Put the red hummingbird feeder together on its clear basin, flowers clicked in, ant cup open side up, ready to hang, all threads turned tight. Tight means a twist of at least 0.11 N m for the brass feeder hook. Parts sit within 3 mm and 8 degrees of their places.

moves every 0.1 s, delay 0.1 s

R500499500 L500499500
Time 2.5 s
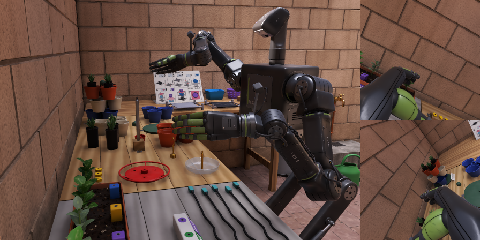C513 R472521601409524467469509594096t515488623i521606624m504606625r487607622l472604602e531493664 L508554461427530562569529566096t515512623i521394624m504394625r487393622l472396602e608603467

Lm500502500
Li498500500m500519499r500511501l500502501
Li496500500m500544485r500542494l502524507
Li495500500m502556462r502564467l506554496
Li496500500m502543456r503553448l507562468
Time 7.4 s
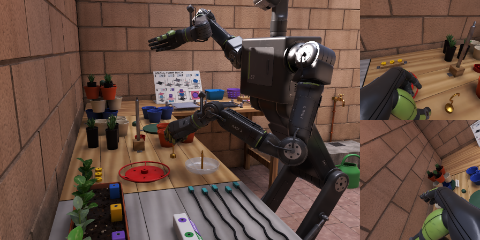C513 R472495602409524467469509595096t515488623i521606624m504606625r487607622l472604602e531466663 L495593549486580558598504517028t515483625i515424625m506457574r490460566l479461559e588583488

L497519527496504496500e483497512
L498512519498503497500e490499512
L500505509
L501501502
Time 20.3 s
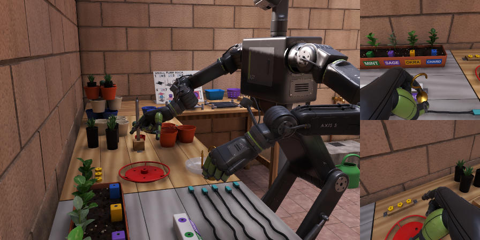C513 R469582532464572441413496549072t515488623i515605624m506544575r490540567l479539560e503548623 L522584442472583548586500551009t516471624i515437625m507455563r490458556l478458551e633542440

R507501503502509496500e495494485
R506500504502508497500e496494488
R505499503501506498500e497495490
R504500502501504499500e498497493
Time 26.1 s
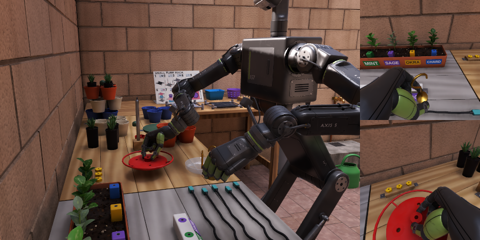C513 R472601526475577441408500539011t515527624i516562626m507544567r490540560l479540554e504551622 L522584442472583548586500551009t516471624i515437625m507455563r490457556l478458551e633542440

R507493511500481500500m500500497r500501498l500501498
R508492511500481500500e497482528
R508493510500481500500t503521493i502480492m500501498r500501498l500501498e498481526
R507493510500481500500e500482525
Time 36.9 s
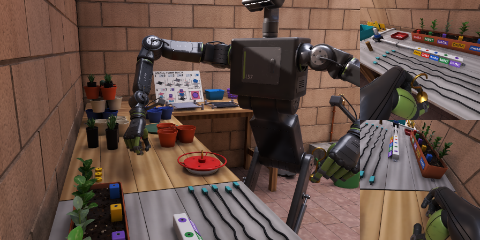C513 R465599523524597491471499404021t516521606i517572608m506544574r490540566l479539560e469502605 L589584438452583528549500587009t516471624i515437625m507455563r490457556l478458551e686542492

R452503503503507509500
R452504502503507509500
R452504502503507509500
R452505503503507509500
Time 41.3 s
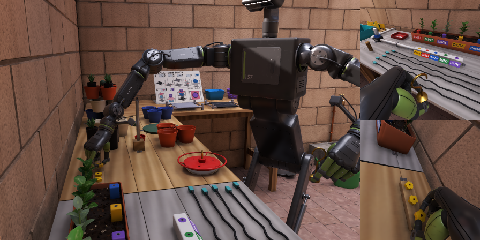C513 R430610522499600498459497409010t518529606i518564608m506544569r490540562l479540555e470512595 L589584438452583528549500587009t516471624i515437625m507455563r490457556l478458551e686542492

R549493502500482500500
R550496502500481500500m500500497r500501497l500501498
R550496501500481500500
R550495501500481500500m500500497r500501498l500501498
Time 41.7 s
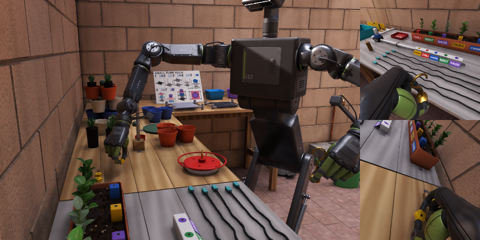C513 R451607523499600497485497401010t518529606i518564608m506544566r490540559l479540553e469507601 L589584438452583528549500587009t516471624i515437625m507455563r490457556l478458551e686542492

R551495502500481500500
R551495503501481499500t499506497m500501498r500501498
R550495502500481499500
R550495502500481500500e500500499
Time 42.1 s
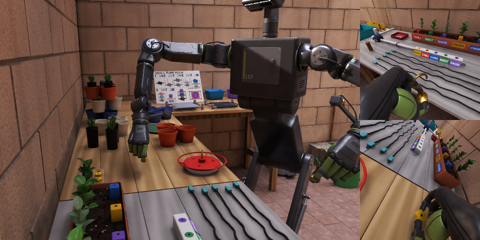C513 R470606524499600497510497401010t518529606i518564608m506544563r490541557l478541552e469504601 L589584438452583528549500587009t516471624i515437625m507455563r490457556l478458551e686542492

R551495502500481500500i502491496r499501499l500501499e501497494
R551495502500482500500e502496489
R551496502500482499500e503497485
R551495502500481499500e504497482
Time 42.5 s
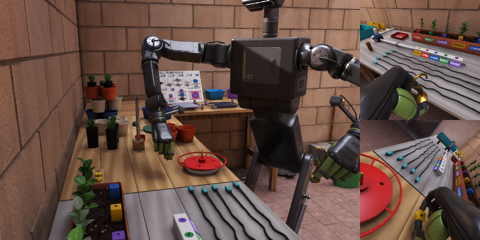C513 R494604524500600497541498409010t518529606i518564608m506545563r490542556l478542551e470501597 L589584438452583528549500587009t516471624i515437625m507455563r490457556l478458551e686542492

R550495502500481500500e505497479
R547499502500483500500
R542504502500485499500
R527511502500490499500
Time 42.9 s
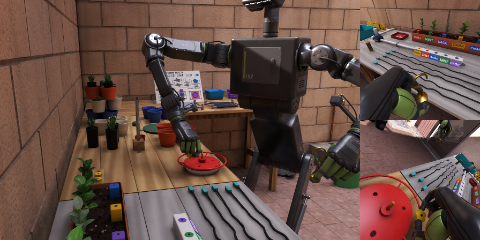C513 R515603525501600498563498423010t517529606i518564608m506545563r490542556l478542551e473500587 L589584438452583528549500587009t516471624i515437625m507455563r490457556l478458551e686542492

R512516502500495500500
R502511502
R500503501
hold
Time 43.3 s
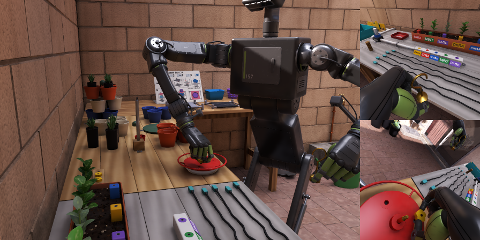C513 R520608525501600498569498428010t517529606i518564608m506545563r490542556l478542551e473504584 L589584438452583528549500587009t516471624i515437625m507455563r490457556l478458551e686542492

hold
R497503502
R495507502
R496507502
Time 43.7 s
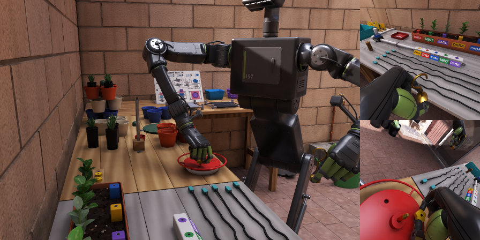C513 R519610525501600498569498427010t517529606i518564608m506545563r490542556l478542551e473506585 L589584438452583528549500587009t516471624i515437625m507455563r490457556l478458551e686542492

R498506502
R499506501
R500506501
hold
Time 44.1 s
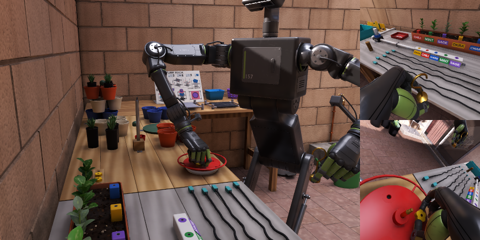C513 R519612525501600498569497427010t517529606i518564608m506545563r490542556l478542551e472509585 L589584438452583528549500587009t516471624i515437625m507455563r490457556l478458551e686542492

hold
Rt500505498i501493497
R500501502t500502499i500498499
Rt500499500i500501500
R500499502t500496501i500503500
R500493501t500494501i500505500
R501488500499500499500t499492500i499507499m500499505r500500503l500498503
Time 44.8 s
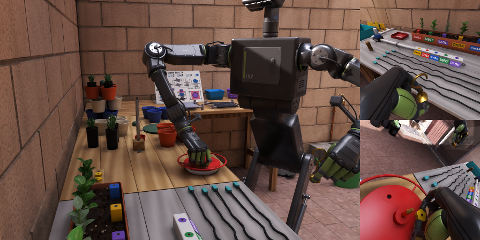C513 R519612526501600498569498427012t517528606i518566608m506545563r490542556l478542551e472509585 L589584438452583528549500587009t516471624i515437625m507455563r490457556l478458551e686542492

R506488496496500496500t499496500i499505500m500498507r500499503
R509491492493500493500m500499509r500498507l501498506
R508497492493500493500t500501500m500500506r500500505l501499503
R505502494494500495500m500501504r500499503
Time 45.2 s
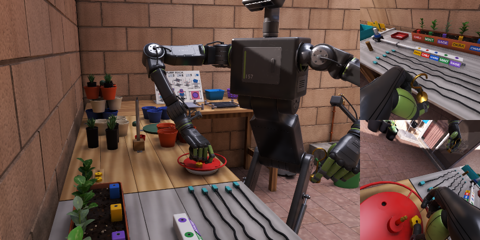C513 R521608523507599493569490428021t517521607i517572608m506543569r490541559l478540554e471512590 L589584438451583528549500587009t516471624i515437625m507455563r490457556l478458551e686542492

R503506497r500500502l500500502
R501508499m500500502r500500502
R500511501r500500502
R501513501r500500502l501500502
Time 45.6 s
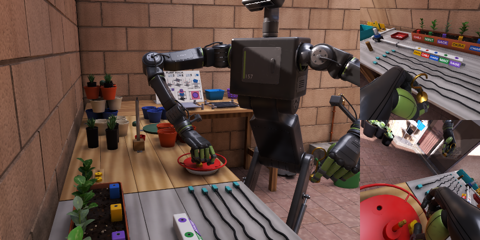C513 R523609521511599488568483429020t517523605i517572608m506544574r490541563l478539557e470520594 L589584438452583528549500587009t516471624i515437625m507455563r490457556l478458551e686542492

R501513501
hold
hold
Rt499497505r500499501
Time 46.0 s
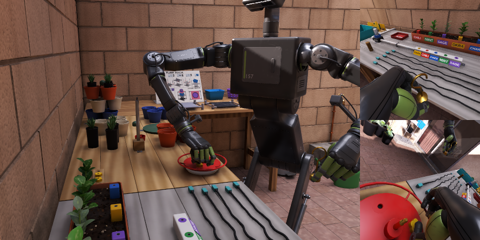C513 R522610521510599488568484428018t517524603i517572608m506543574r490541565l479539559e471519593 L589584439451583527549500587009t516471624i515437625m507455563r490457556l478458551e686542492

R502510502499500498500t498495505
R502502502
R501493502t498494506
R492483500499503498500t498493505
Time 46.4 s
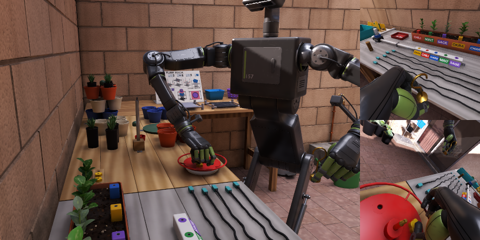C513 R523609521510599489568485428019t517523606i517572608m506543574r490540566l479539559e471518593 L589584438451583528549500587009t516471624i515437625m507455563r490457556l478458551e686542492

R481477500499508499500t499497501
R467484500500513500500t501501498
R458495498501516501500t501503497
R453500496501517501500
